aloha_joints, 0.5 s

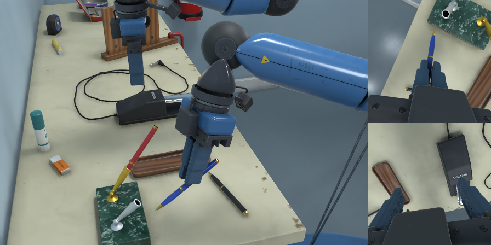R joints 4 31 80 0 -110 4, 607 -251 164, 0 0 -100, -14 -99 0, 94. L joints -25 18 86 -15 -91 38, 567 56 99, 30 16 -94, 28 -96 -7, 9. Torso joints 741. Camera 705 582 542, -20 -82 -53, -97 25 -2
[-0.433, 0.306, 1.504, -0.270, -1.592, 0.667, 0.09, 0.068, 0.535, 1.393, 0.002, -1.927, 0.071, 1.00, 0.741]

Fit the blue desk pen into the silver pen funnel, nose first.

[-0.310, 0.466, 1.408, -0.077, -1.834, 0.302, 0.00, 0.068, 0.535, 1.393, 0.002, -1.927, 0.071, 1.00, 0.741]
